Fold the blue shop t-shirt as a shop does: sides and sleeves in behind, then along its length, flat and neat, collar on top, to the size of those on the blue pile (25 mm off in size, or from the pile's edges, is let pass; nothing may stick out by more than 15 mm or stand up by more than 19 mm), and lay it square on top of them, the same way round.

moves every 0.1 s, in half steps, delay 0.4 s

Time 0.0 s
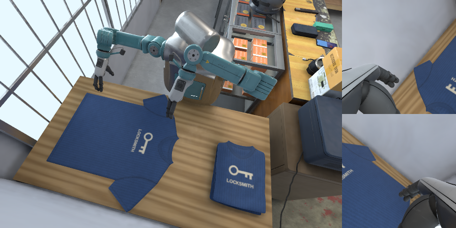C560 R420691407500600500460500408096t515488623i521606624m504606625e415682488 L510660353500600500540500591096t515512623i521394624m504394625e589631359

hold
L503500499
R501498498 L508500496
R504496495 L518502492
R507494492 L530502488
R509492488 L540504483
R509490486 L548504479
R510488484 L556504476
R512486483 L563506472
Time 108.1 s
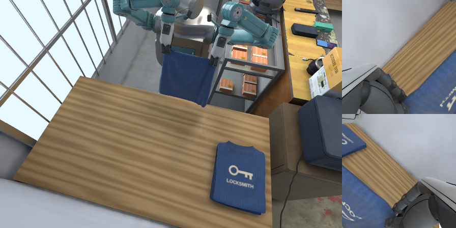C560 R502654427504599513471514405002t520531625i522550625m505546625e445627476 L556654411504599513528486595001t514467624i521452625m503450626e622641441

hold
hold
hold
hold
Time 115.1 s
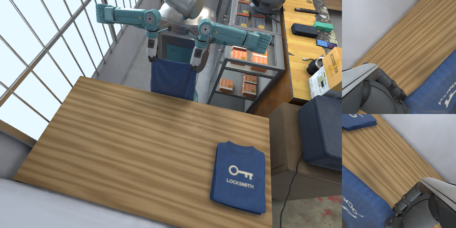C560 R483685443507596526477526406002t520531625i521549625m505546625e419644481 L538685430506596525523474594001t514467625i521452625m504450626e613643434

R490534458493500502500e499514491 L490534458493500502500
R490536458494500500500e500518489 L490536458
R490538456494500500500 L489538455496500501500
R489540454493500502500 L489540454493500502500
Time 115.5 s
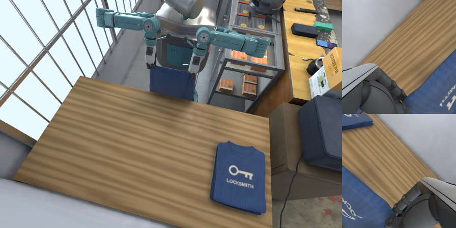C560 R481691435505597522476522405002t520531625i521550625m505546625e418648479 L536691421505598521523478595001t514467625i521452625m504450626e612647432

R489540454493500502500 L489540455493500502500
R489542455 L490542456493500502500
R489542455496500501500 L489542454
R487544453493500502500 L488544451495500502500
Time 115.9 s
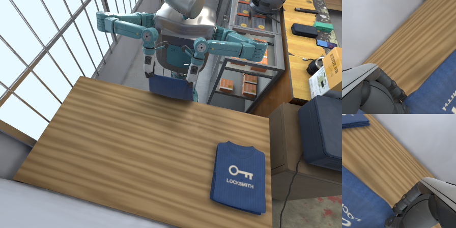C560 R479699425504598518476518405002t520531625i521550625m505546625e418652477 L534699412505598518523481595001t514467625i521452625m504450626e611651429

R487544453493500502500 L487544453495500502500
R489544454 L489544454495500502500
R489544454496500501500 L489544454495500502500
R487544453494500500500e510520484 L489544454496500501500e486522491
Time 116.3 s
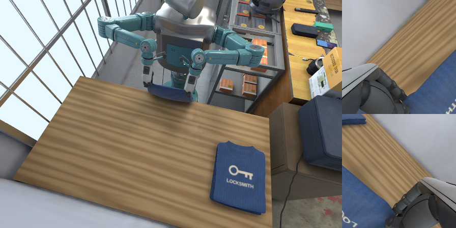C560 R476708415503599514476515404002t520531625i521550625m505546625e419657473 L531708402504599514523485596001t513467625i521452625m504450626e609656426

R487546453496500501500 L489544454496500501500e482518491
R489544454496500501500 L487544453496500501500
R489544454 L489544454
R489544455497500501500 L489544455497500501500
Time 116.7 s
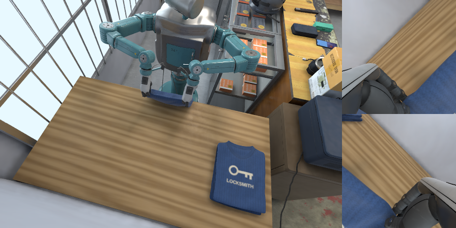C560 R474718405503599511476511404002t520531625i521550625m505546625e420663470 L529718392503599511524489596001t513467625i521452625m504450626e606663424

R489544455 L489544455
R490542456 L490544456
R490542458 L492542457
R489540460 L491540461
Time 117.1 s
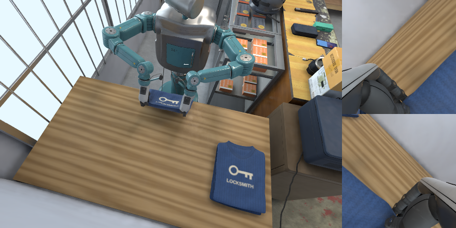C560 R471727395502600509476509403002t520531625i521550625m505546625e423668466 L526727381503600509524491597001t513467625i521452625m504450626e602667422

R488538462 L490538462
R492534463 L490534462
R491534465 L491532465e472516496
R493530468500500500500 L493532468500500500500
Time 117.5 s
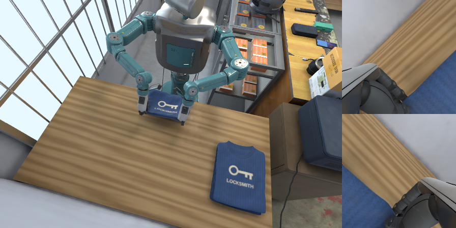C560 R469737386502600509476509403002t520531625i521550625m505546625e427675462 L524737372502600509524491597001t513467625i521452625m504450626e597674420

R494530470 L492528469
R493524472e526512486 L493526474500500500500
R494524476 L494524476
R495520479500500500500 L493520478502500501500
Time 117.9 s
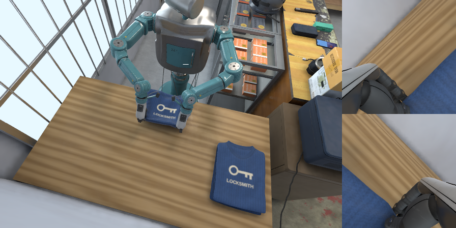C560 R467744378502600509476509403002t520531625i521550625m505546625e432680459 L522744364503600509524491597001t513467625i522452625m504450626e591679419

R496520482 L496518482
R497516484 L497514484
R497510486 L496512488
R499506491 L496508492m502516491
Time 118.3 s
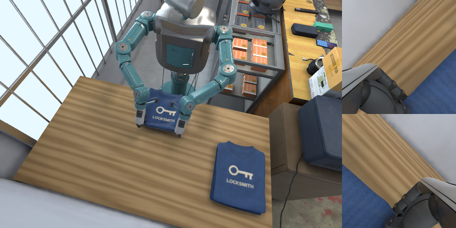C560 R466750372502600509476510403002t520531625i521550625m505546625e437684456 L521750359503600510524490597001t513467625i522452625m504450626e585683419

R499506496 L498504495
L499502497
hold
hold
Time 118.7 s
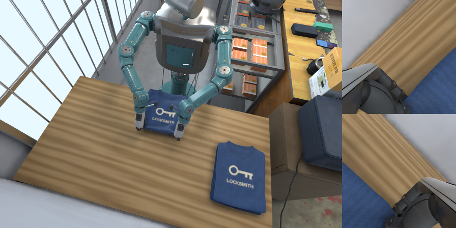C560 R465753369502600510476510403002t520531625i521550625m505546625e441687454 L520753356503599510524489597001t513467625i522452625m504450626e581686419

R498500499
hold
R499500497503500499500t500538482i497476487m501491494 Lt506462482i497522488m502512492
Rt498518493i499496497m499507499 L501500498t504482493i499503497m501496497
Rt496494499i500519501m500522501 L499500496t502508499i500479501m500476501
R499500497t496484500i500524500m501528501 Lt502518500i500473500m502474500
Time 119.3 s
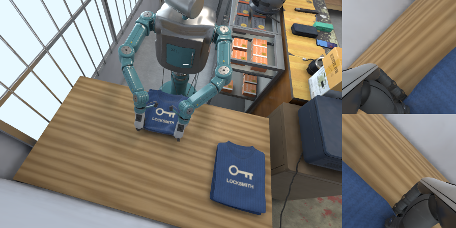C560 R465753369502600510476510403002t520531625i521550625m505546625e442687454 L520753355503599510524489597001t513467625i521452625m503450626e580686419

R498500495t496479501i500523499m502524500 L498500495t502523501i499474499m502480499
R500498494t498487500i500515498 L499498496t500514501i500486499m501491499
R499494496t500496500i500505500m501505500 L499496496t500504500i500496500
R499492496i500501500 L499492496
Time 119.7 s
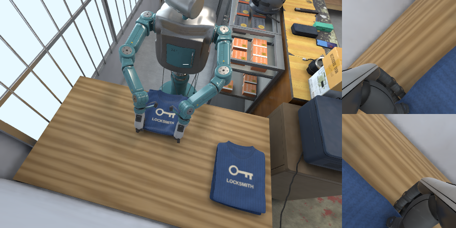C560 R465753369503599511477511403014t517531623i521560626m503560625e443687454 L520753355502599510524490597014t515467623i521440626m503436626e579686419

R499486497m500499500 L499486497
R500480500 L500478500
R501470504 L501470503
R502460507 L502460505
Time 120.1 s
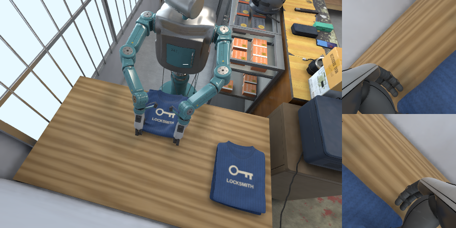C560 R465752367503599511477511403049t515515624i521579625m505579625e444688453 L519752354502599510524490597048t515485624i521421625m504422625e578687420

R500450511 L504452512
R505446517 L506446519e523462496
R505444527e469458514 L509442527
R507442539 L510442538503500499500
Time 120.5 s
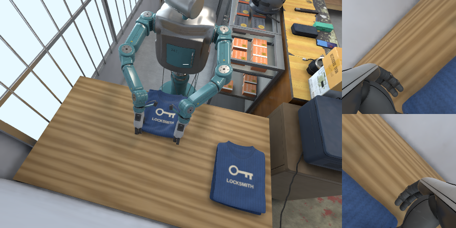C560 R465747368503599511477511403047t515515624i521578625m505578625e443685454 L519747354503599510524490597047t515484624i521422625m504422625e579684419

R509442550 L514444548
R512446562503500499500 L517446559503500499500
R513452571504500499500 L520450567504500499500
R514458578504500499500e461466531 L521458576
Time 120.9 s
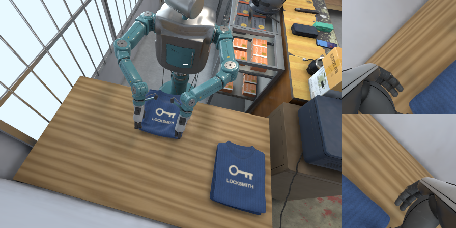C560 R466736372503599510476511403047t515515624i521578625m505578625e438678456 L521736359503599510524490597047t515484624i521422625m504422625e585677419

R517466581505500498500e465468532 L524466581504500499500e549470512
R517474583505500498500 L524474581e544472514
R517482583504500499500 L522482580505500498500e538476514
R515488580504500499500 L522488578505500498500
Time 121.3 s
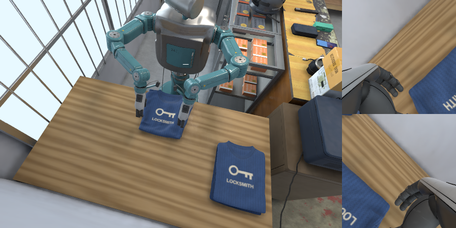C560 R468724386503599511477512404047t515515624i521578625m505578625e428670462 L525724372503599512524488596047t515484624i521422625m504422625e595669420

R515494576 L522494574504500499500
R515498569504500499500 L519498571504500499500
R515500563504500499500 L517500564
R513502558 L515502557503500499500
